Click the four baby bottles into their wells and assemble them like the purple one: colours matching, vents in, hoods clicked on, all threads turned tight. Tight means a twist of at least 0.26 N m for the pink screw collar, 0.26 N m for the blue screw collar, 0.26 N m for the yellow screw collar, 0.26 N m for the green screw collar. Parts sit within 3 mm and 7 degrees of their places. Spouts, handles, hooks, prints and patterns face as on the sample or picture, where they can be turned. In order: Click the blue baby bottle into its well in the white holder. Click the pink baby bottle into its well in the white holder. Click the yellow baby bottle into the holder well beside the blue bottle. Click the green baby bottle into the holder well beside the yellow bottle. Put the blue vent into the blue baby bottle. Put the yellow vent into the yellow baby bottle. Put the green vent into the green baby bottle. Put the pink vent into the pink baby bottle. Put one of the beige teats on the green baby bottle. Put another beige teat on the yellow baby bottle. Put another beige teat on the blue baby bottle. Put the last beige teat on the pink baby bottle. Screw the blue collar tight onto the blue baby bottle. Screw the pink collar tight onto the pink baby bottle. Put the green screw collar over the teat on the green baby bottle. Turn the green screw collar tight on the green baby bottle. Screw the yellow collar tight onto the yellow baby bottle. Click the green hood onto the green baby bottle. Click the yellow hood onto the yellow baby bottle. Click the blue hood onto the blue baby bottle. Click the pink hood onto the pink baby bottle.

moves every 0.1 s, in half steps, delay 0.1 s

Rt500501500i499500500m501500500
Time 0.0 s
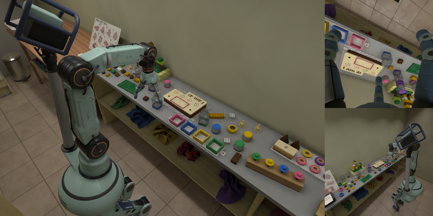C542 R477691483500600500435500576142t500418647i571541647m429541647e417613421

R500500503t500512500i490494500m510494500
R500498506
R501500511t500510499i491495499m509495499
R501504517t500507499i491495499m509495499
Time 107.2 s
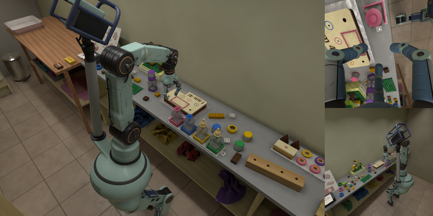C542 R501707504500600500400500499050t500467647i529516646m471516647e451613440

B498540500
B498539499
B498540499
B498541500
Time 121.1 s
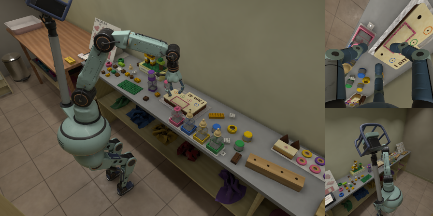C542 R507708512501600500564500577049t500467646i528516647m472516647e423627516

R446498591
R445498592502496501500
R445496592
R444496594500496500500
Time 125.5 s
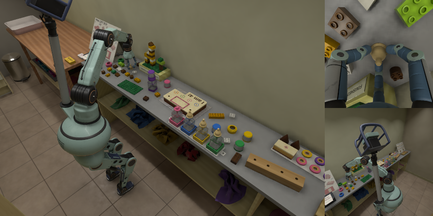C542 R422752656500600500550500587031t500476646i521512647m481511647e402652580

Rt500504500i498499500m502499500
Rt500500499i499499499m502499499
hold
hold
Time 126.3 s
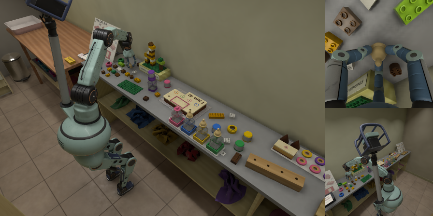C542 R422746656500600500550500587028t500476646i520511647m482510647e402651579

R510406482
R516404472m501499500
R524408460
R527418450
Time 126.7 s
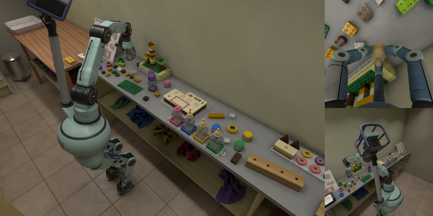C542 R425726651500600500550500587029t500477646i520511647m482510647e401642571

R533428439
R538442430
R545452420
R548462412
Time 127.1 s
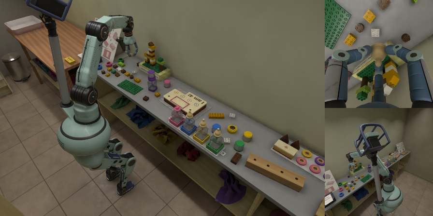C542 R432711636500600500550500587028t500477646i520511646m482510647e401632559

R551474409
R552482408
R555490405
R555496405
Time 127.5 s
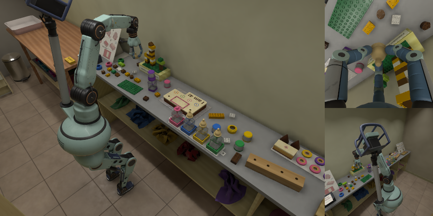C542 R444706616500600500550500587028t500477646i520511646m482510647e401624544

R554500406
R552500405
R553500404i499500500
R554502406
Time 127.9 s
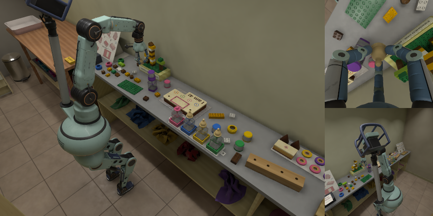C542 R454706597500600500550500587028t500477646i520511646m482510647e400620533

R555502405
R554502406
R555500405
R555500405
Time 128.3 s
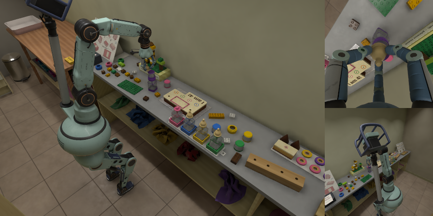C542 R467706573500600500550500587029t500477646i520511647m482510647e399618527

R554502406m502499499
R555502405
R555502405
R554502406
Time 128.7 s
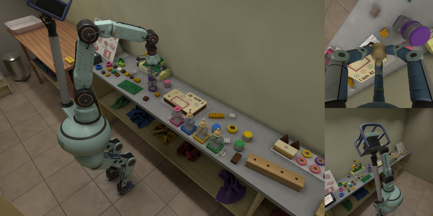C542 R479706552500600500550500587028t500477646i520511647m482510647e400618524

R554502406m501500500
R556502403
R555500405500500500500
R554502406
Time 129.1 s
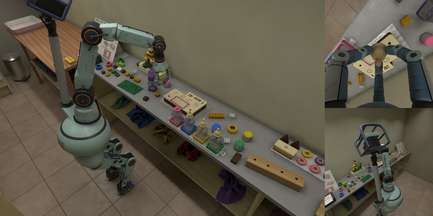C542 R491707531500600501550500587029t500477646i520511647m482510647e407619522

R555502405
R554502406
R555504402
R555508405
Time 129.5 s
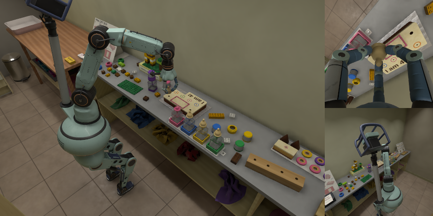C542 R501707512499600501550500587029t500477646i520511647m482511647e417623517

R546522418
R537534435
R524536460
R510534482
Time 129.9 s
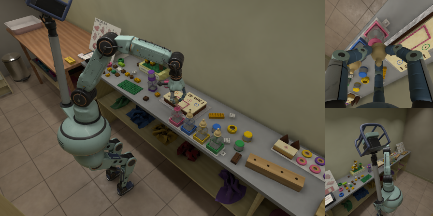C542 R511711494499600501550500587029t500477646i520511647m482511647e428629510

R503520497
hold
hold
hold
R503514500
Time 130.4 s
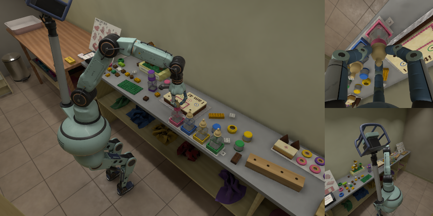C542 R513716491500600500550500587029t500477646i520511647m482511647e431631509

R503528500
R503530500
R500524500
R500514500
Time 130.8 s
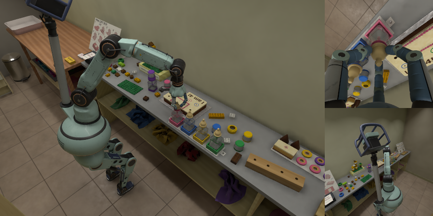C542 R513720491500600500550500587029t500477646i520511647m482511647e432632509

hold
Rm501499499
hold
hold
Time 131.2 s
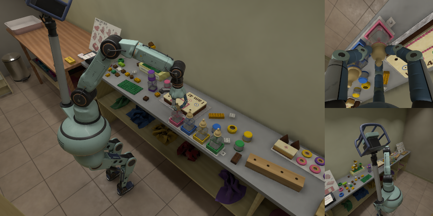C542 R513722491500600500550500587029t500477646i520511647m482510647e432632509

R500498500m501500500
Rt500499500i501501500m499501500
R500498500t500496500i503502500m497502500
Rt500494500i505503500m495503500
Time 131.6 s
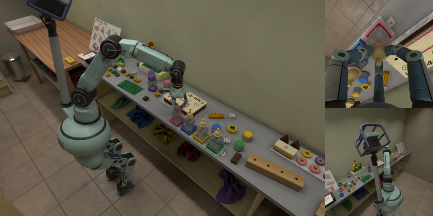C542 R513722491500600500550500587029t500477646i520511647m482511647e432632509

Rt500484500i514508500m485509500
R500498500t500482500i517510500m482511500
R500484500
R499468502500498500500m492504500
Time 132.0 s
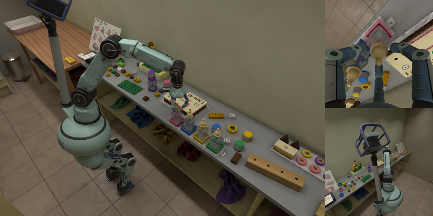C542 R513722491500600500550500587058t500461647i532518647m469518647e432632509

R495456506500496500500
R486450514500494500500
R469462534500492500500
R449482554500492500500
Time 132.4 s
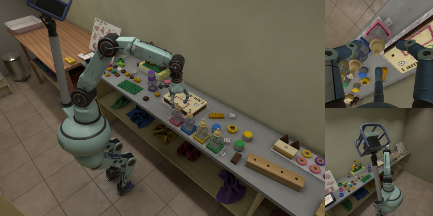C542 R512713493500600500547500588073t500455646i539523647m461522647e429630510

R433496569500492500500
R425506575500490500500
R427512577500490500500
R425512578502490501500
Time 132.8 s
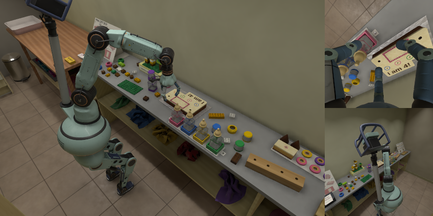C542 R498711507501600500541500591074t500455646i539523647m461522647e415622516

R427512577500488503500
R425512578500488503500
R425512578502488501500
R426512574502486501500
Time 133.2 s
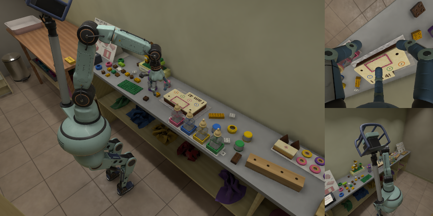C542 R482714525500600499533500594074t500455646i539523647m461522647e402617520

R425512575502486501500
R425510578502486501500
R425512578502486501500
R425512578502486501500
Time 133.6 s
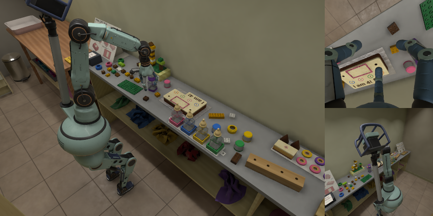C542 R466716541500600500523500597074t500455646i539523647m461522647e391615520

R428512578502486501500
R428512578502484501500
R425512578502484501500
R425512578502486501500
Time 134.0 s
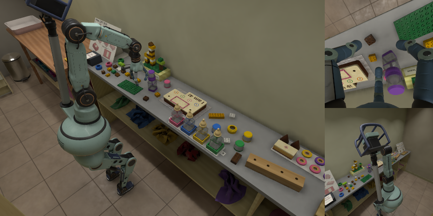C542 R449719559500600499512501599074t500455646i539523647m461522647e385614518

R425512578502486501500
R427512580502484501500
R427512580502484501500
R426512581502484501500
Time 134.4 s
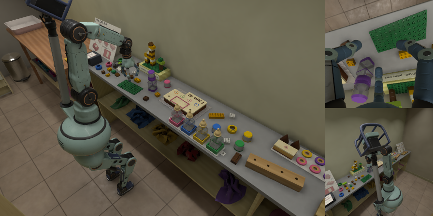C542 R433722576501600499501501600074t500455646i539523647m461522647e386614518

R427512580502484501500
R427512580502484501500
R426512581502486501500
R426512581500486503500
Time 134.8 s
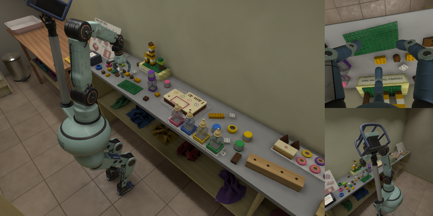C542 R416724593501600499488501599074t500455646i539523647m461522647e390615524

R427512580502486504500
R426514581503484503500
R426514581502486501500
R426512581502486501500
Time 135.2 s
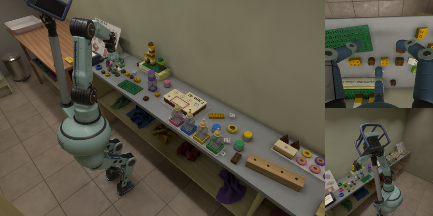C542 R400727610500600500477500597074t500455646i539523647m461522647e390619537

R426512581502486501500
R424514580502486501500
R425514578502488501500
R424512580502488501500
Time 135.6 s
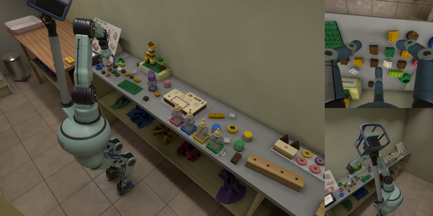C542 R384730628500600500467501594074t500455646i539523647m461522647e387624552

R427512580502488501500
R428514578502488501500
R425516578502490501500
R428520575502490501500
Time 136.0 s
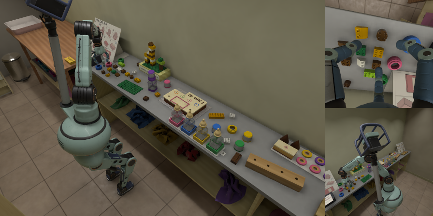C542 R367733645500600499459501591074t500455646i539523647m461522647e380634567

R436532566502490501500
R450542552502492501500
R473540532503492500500
R488534514503492500500
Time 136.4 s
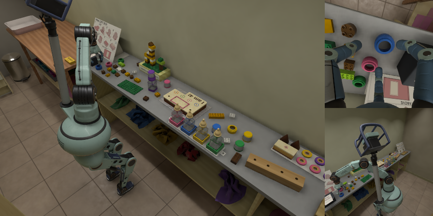C542 R353739660500600499452501588074t500455646i539523647m461522647e372646580

R497518503
hold
R503500500500500500500
hold
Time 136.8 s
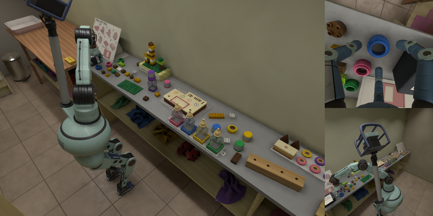C542 R352744661500600500449500586074t500455646i539523647m461522647e370649582

R500502500t500505500i496497500m505498500
R498508499
R500518497t500505500i496497500m505498500
R501526498t500505500i495498500m504497500
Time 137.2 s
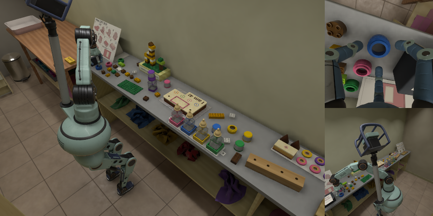C542 R352745661500600500449500586067t500459646i537521647m464521647e370649583

R500530500t500505500i495498500m504497500
R500526500t500505500i495498500m505497500
R500520500t500505500i495497500m505497500
R500510500t500505500i495497500m505497500
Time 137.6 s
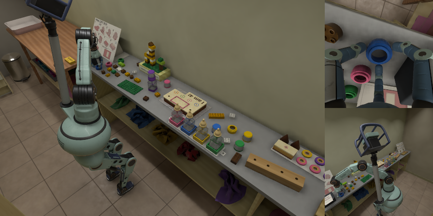C542 R352750661500600500449500586057t500464646i532519647m468518647e370651584

Rt500501500i499499500m501499500
Rt500504499i494496498m506496498
Rt500508497i488493495m512493495
Rt500511496i485492494m515492494
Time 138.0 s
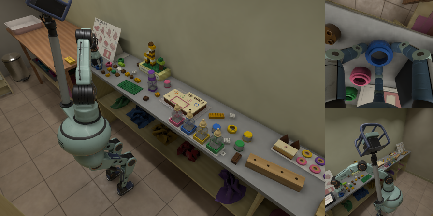C542 R352752661500600500449500586051t500467647i530517647m471516647e370652584

hold
R500498500
R500484500t500510497
R503466497m513492495
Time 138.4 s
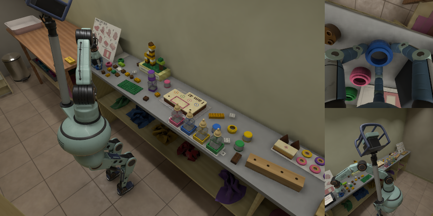C542 R352752661500600500449500586049t500468646i529516646m472516646e370652584

R510444488500498500500
R524432475500496500500
R542436457500494500500
R556446440
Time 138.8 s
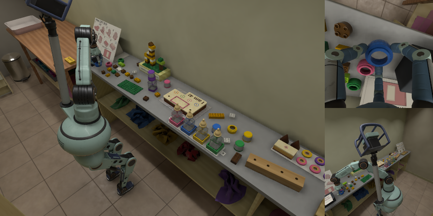C542 R354741658500600500448500585049t500468646i529516646m472516646e372645579

R567462431497496500500
R571474426497494500500
R572482425498494499500
R575486422498494499500
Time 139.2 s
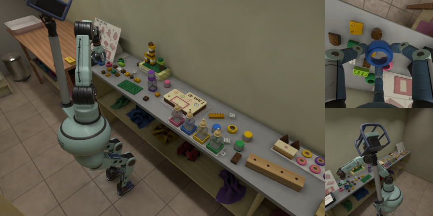C542 R368732644500600500445499583049t500468646i529516646m472516646e380632565

R575486425498494499500
R574486426498494499500
R573486423500492500500
R573486423500492500500
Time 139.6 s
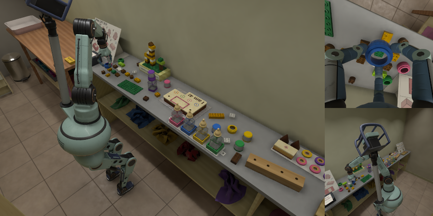C542 R385728627500600501441500581049t500468646i529516646m472516646e387624550

R573486423498494499500
R572486425496494499500
R574486426497492500500
R575486425498492499500
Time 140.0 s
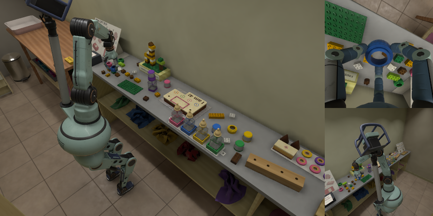C542 R400725610500600501436499577049t500468646i529516646m472516646e390618535

R573484423498492499500
R572484425498492499500
R575486425498492499500
R576486423498492499500
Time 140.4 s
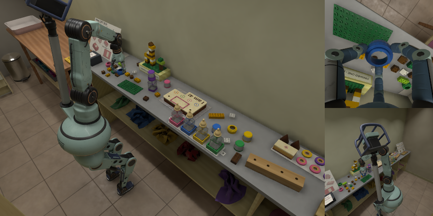C542 R416722593499600501432499573049t500468646i529516646m472516646e389615523

R574486426498492499500
R575486425498492499500
R575486425498492499500
R576484423498492499500
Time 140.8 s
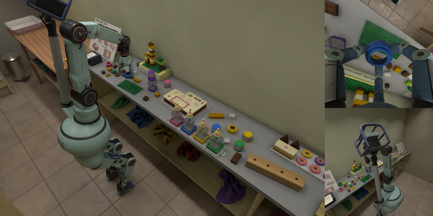C542 R433719576499600501427499569049t500468646i529516646m472516646e385614516

R575484425498492499500
R576486423497492497500
R576486426497492497500
R576486426498492499500
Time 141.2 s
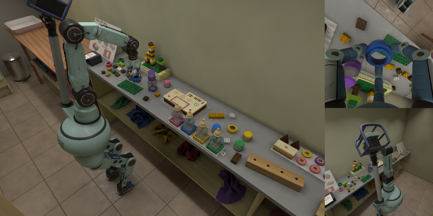C542 R447716561499600501424499565049t500468646i529516646m472516646e384614516

R576486423498492499500
R576486423498494499500
R576486426498494499500
R579486423498492499500
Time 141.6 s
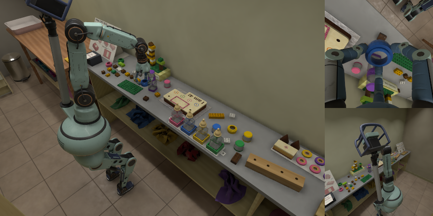C542 R465713542499600501420499560049t500468646i529516646m472516646e389614519

R579486423498492499500
R579486423498494499500
R576486423498494499500
R576486423498494499500
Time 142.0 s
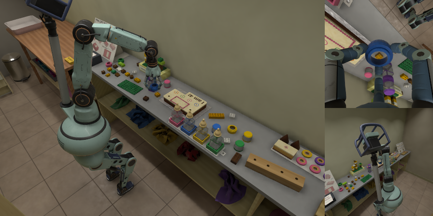C542 R481710525500600501417499555049t500468646i529516646m472516646e400617520

R575486425498494499500
R575486425
R574486426498496499500
R572488425498494499500
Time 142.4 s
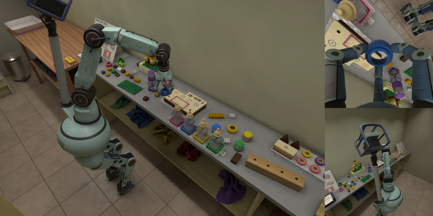C542 R498706508500600501414499552049t500468646i529516646m472516646e414622516

R575486422
R573486423498498499500
R575490425498498499500
R572494428
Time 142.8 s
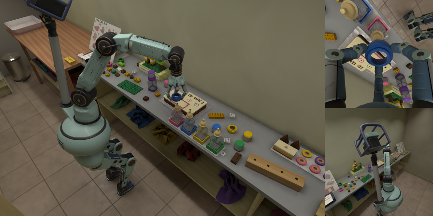C542 R514703491500600500413500549049t500468646i529516646m472516646e429630508

R564508434
R551524446
R531532466
R514530486
